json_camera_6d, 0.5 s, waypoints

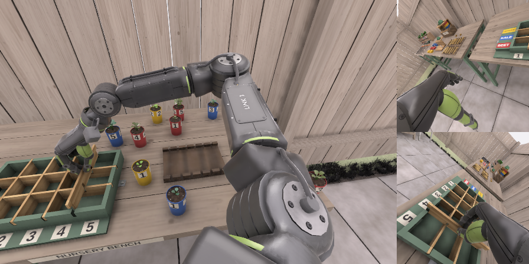R -320 102 491, -5 81 58, -97 10 -23, 1, tips 16 41 124, 21 57 125, 4 56 125, -10 40 66, -22 39 60. L -538 284 38, 0 78 62, 90 28 -35, 96, tips 15 12 123, 21 -106 124, 4 -106 125, -13 -107 122, -28 -104 102. Base. Head -59 38. Camera 1286, 0 -79 -61
{"right": {"position": [-0.320, 0.102, 0.491], "rotation": [0.244, 0.574, -0.782, -0.968, 0.104, -0.226], "gripper": 0.001, "thumb": [0.016, 0.041, 0.124], "index": [0.021, 0.057, 0.125], "middle": [0.004, 0.056, 0.125], "ring": [-0.010, 0.040, 0.066], "little": [-0.022, 0.039, 0.060]}, "left": {"position": [-0.538, 0.284, 0.038], "rotation": [0.441, -0.556, 0.705, 0.897, 0.275, -0.345], "gripper": 0.096, "thumb": [0.015, 0.012, 0.123], "index": [0.021, -0.106, 0.124], "middle": [0.004, -0.106, 0.125], "ring": [-0.013, -0.107, 0.122], "little": [-0.028, -0.104, 0.102]}, "base": [0.000, 0.000, 0.000], "head": [-1.025, 0.659]}

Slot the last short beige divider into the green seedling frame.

{"right": {"position": [-0.321, 0.114, 0.500], "rotation": [0.244, 0.574, -0.782, -0.969, 0.104, -0.226], "gripper": 0.000, "thumb": [0.017, 0.058, 0.117], "index": [0.020, 0.049, 0.122], "middle": [0.005, 0.048, 0.121], "ring": [-0.010, 0.040, 0.067], "little": [-0.020, 0.039, 0.060]}, "left": {"position": [-0.538, 0.284, 0.038], "rotation": [0.441, -0.555, 0.705, 0.897, 0.276, -0.344], "gripper": 0.096, "thumb": [0.015, 0.012, 0.123], "index": [0.021, -0.106, 0.124], "middle": [0.004, -0.106, 0.125], "ring": [-0.013, -0.107, 0.122], "little": [-0.028, -0.104, 0.102]}, "base": [0.000, 0.000, 0.000], "head": [-1.025, 0.659]}
